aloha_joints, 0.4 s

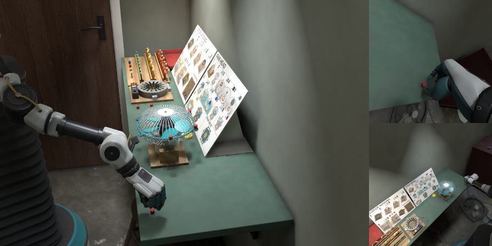R joints 5 56 48 45 -37 24, 317 -769 37, 0 1 -100, 63 -78 -1, 13, tips 15 27 124, 15 66 126, 6 44 74, -10 40 66, -22 39 60. Torso joints 439. Base. Camera -88 -1585 848, 47 73 -50, 84 -54 -1
[0.089, 0.977, 0.833, 0.793, -0.646, 0.421, 0.13, 0.015, 0.027, 0.124, 0.015, 0.066, 0.126, 0.006, 0.044, 0.074, -0.010, 0.040, 0.066, -0.022, 0.039, 0.060, 0.439, 0.000, 0.000, 0.000]

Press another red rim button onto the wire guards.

[0.077, 0.964, 0.834, 0.772, -0.628, 0.443, 0.13, 0.015, 0.028, 0.124, 0.015, 0.066, 0.126, 0.006, 0.044, 0.074, -0.010, 0.040, 0.066, -0.021, 0.039, 0.060, 0.439, 0.000, 0.000, 0.000]
